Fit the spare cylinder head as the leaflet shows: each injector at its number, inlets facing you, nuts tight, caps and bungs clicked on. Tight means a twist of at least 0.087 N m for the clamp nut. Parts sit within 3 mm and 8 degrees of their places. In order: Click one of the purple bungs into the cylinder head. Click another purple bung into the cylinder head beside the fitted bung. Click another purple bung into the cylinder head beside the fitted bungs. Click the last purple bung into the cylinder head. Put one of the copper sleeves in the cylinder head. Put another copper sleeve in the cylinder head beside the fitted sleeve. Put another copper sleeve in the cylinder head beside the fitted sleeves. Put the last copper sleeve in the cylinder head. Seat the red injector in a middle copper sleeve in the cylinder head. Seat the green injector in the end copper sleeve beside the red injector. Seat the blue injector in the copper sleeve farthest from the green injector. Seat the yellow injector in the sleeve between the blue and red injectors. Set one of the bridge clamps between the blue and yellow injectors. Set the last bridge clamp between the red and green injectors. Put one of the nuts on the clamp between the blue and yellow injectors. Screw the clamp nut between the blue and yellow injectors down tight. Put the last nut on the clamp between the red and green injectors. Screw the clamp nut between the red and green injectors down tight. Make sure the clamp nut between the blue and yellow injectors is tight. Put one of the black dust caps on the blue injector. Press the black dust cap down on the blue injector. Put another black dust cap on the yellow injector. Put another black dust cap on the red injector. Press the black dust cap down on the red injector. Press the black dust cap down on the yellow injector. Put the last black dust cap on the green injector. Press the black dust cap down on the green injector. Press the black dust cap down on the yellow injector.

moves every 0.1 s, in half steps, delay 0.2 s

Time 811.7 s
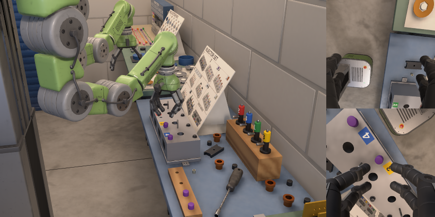C524 R502636547500600500405500532032t518476646i518524647m482524646r482475647e461596485 L457621649500600500597500526126t518574647i518426647m482426647r482574647e432584580

R494498499500464500500
R494498499500462500500
R491498498500462500500
R491500496500464500500
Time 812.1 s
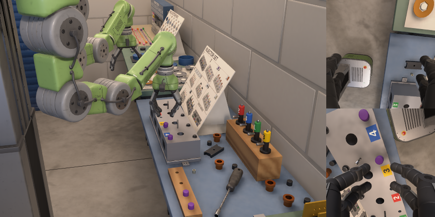C524 R501636547499600500400499509032t518476646i518524647m482524646r482475647e461595485 L457621649500600500597500526126t518574647i518426647m482426647r482574647e432584580

R493502495502464500500
R493504497502464500500
R493512497500464500500
R493520495500464500500
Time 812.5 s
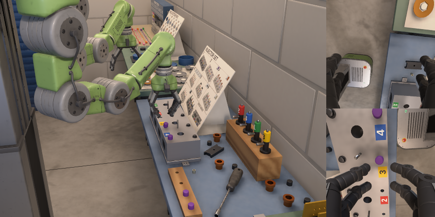C524 R500636547499600500402500482032t518476646i518524647m482524646r482475647e460594484 L457621649500600500597500526126t518574647i518426647m482426647r482574647e432584580

R493526495500464500500
R493526495500468500500
R495526497500480500500
R497524497
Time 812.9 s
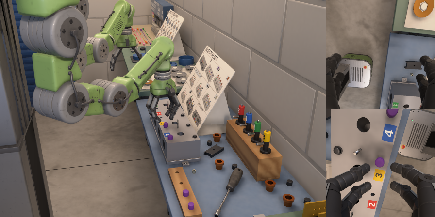C524 R498641547499600500411499454032t518476646i518524647m482524646r482475647e459596483 L457621649500600500597500526126t518574647i518426647m482426647r482574647e432584580

R499514496
R500504498502500498500
hold
hold
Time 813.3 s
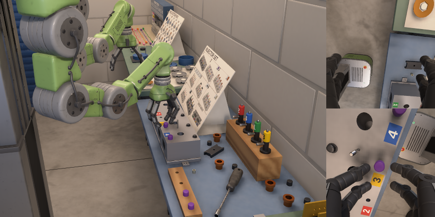C524 R498645547499600500413499451032t518476646i518524647m482524646r482475647e458597483 L457621649500600500597500526126t518574647i518426647m482426647r482574647e432584580

R499498496t500502501i500497500m500498501r500504500
Rt500504501i500494500m500495501r500506500
R501498496m500495500
Rt500506500i500494500m500494500r500506500
Rt500506500i500494500m500493500r500506500
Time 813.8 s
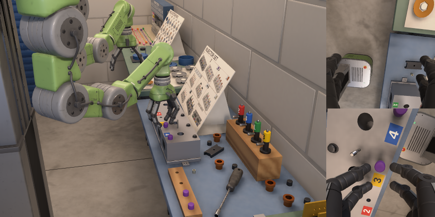C524 R498645547500600500413500451026t518478647i518521647m482522647r482479647e458597482 L457621649500600500597500526126t518574647i518426647m482426647r482574647e432584580

Rt500506500i500494500m500494500r500506500
Rt500506500i500494500m500494500r500506500
Rt500501499i500499499m500493499r500506499
R498500498m500494499r500506499
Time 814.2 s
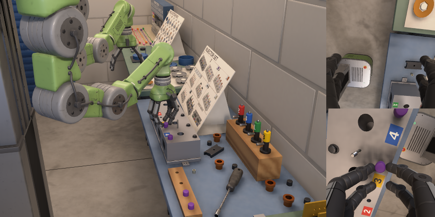C524 R499645546500600500413500451015t518484647i518516647m482516647r482485647e458597482 L457621649500600500597500526126t518574647i518426647m482426647r482574647e432584580

R496500499m500494500r500506500
R496498501i500499500m500495500r500505500
R496498501m500495500r500505500
Rt500503499i500495499m500496498r500503498
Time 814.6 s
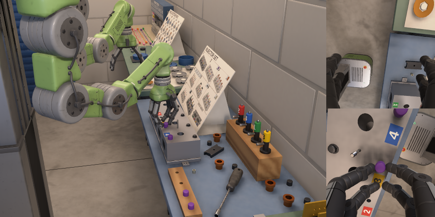C524 R498645547500600500413500451015t518484647i518516647m482509647r482491646e458597482 L457621649500600500597500526126t518574647i518426647m482426647r482574647e432584580

Rt500507498i500490496m500492495r500508495e502486502
Rt500510496i500486494m500488493r500512493
hold
hold
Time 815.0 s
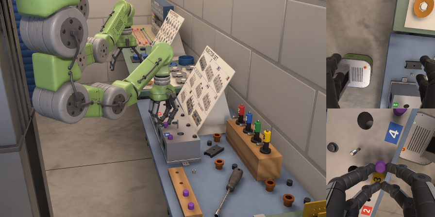C524 R498645547500600500413500451013t518485646i518514647m482506646r482494646e458597483 L457621649500600500597500526126t518574647i518426647m482426647r482574647e432584580

Rt500516493i500476489m500479488r500521488
Rt500526487i500464478m500467477r500533477
Rt500529484i500459473m500463472r500538472
R498500498t500529483m500463472
R497502497
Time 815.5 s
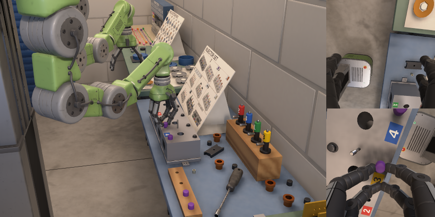C524 R498645547500600500413500451011t518487646i518513646m482505645r482495645e458597482 L457621649500600500597500526126t518574647i518426647m482426647r482574647e432584580

R497504497
R497508497t500528484i500459473
R497512497
R497514495
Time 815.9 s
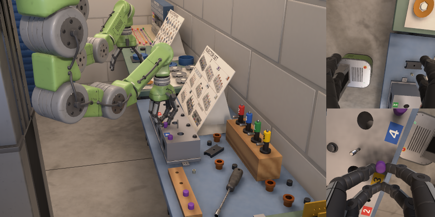C524 R498645547500600500413500451010t518487645i518514646m482505645r482496645e458597482 L457621649500600500597500526126t518574647i518426647m482426647r482574647e432584580

R497516495
R497518495
R497520495
hold
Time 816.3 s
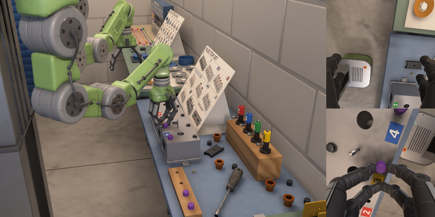C524 R498646547501600500413501451010t518488645i518514646m482505645r482496645e458597482 L457621649500600500597500526126t518574647i518426647m482426647r482574647e432584580

hold
hold
R497508495500500502500t500522489i500468482m500470481r500529481 L514498491
R497506497t500508497i500488496m500489495r500511495 L533498482
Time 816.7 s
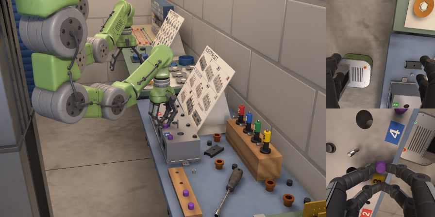C524 R498647547501600500413500451010t518487645i518514646m482505645r482496645e458598482 L457621649500600500597500526126t518574647i518426647m482426647r482574647e432585580

R497502497t500499500i500500501m500501500r500499500 L553498472
R497498497t500499500i500501500 L570498464
R497498497t500499500i500502500m500501500r500499500 L581500457
R499496496t500499499i500502499m500501499r500499499 L585500457
